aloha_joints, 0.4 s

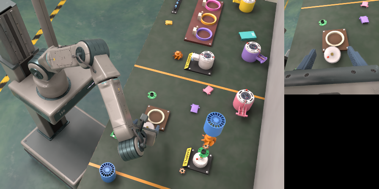R joints -9 47 -36 82 -120 -103 -145, 585 38 85, -25 75 -62, 95 31 0, 79. Torso joints 478. Base. Camera 925 -451 1140, -34 46 -82, 80 60 0
[-0.163, 0.813, -0.620, 1.429, -2.093, -1.797, -2.525, 0.72, 0.478, 0.000, 0.000, 0.000]

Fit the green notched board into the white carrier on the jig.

[-0.132, 0.815, -0.539, 1.458, -2.119, -1.724, -2.532, 0.72, 0.477, 0.000, 0.000, 0.000]
